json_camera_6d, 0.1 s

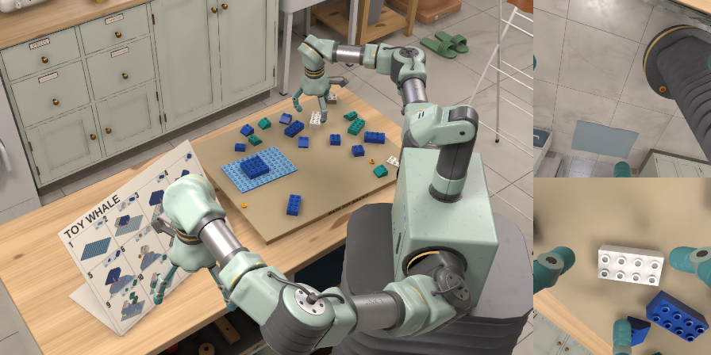R 157 -220 2135, 8 65 76, -62 63 -47, 86, tips 0 -51 147, 44 25 146, -44 25 147. L -134 211 1314, -1 73 68, 10 -68 73, 142, tips 0 82 147, 71 -41 147, -71 -41 147. Base. Camera 2253, 1 -73 -68
{"right": {"position": [0.157, -0.220, 2.135], "rotation": [0.783, 0.430, -0.449, -0.617, 0.630, -0.472], "gripper": 0.086, "thumb": [0.000, -0.051, 0.147], "index": [0.044, 0.025, 0.146], "middle": [-0.044, 0.025, 0.147]}, "left": {"position": [-0.134, 0.211, 1.314], "rotation": [-0.995, -0.073, 0.070, 0.101, -0.680, 0.726], "gripper": 0.142, "thumb": [0.000, 0.082, 0.147], "index": [0.071, -0.041, 0.147], "middle": [-0.071, -0.041, 0.147]}, "base": [0.000, 0.000, 0.000]}

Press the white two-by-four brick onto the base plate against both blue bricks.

{"right": {"position": [0.163, -0.218, 2.133], "rotation": [0.455, 0.612, -0.647, -0.883, 0.406, -0.236], "gripper": 0.086, "thumb": [0.000, -0.051, 0.147], "index": [0.044, 0.026, 0.146], "middle": [-0.044, 0.025, 0.147]}, "left": {"position": [-0.134, 0.211, 1.314], "rotation": [-0.995, -0.072, 0.071, 0.101, -0.681, 0.726], "gripper": 0.142, "thumb": [0.000, 0.082, 0.147], "index": [0.071, -0.041, 0.147], "middle": [-0.071, -0.041, 0.147]}, "base": [0.000, 0.000, 0.000]}
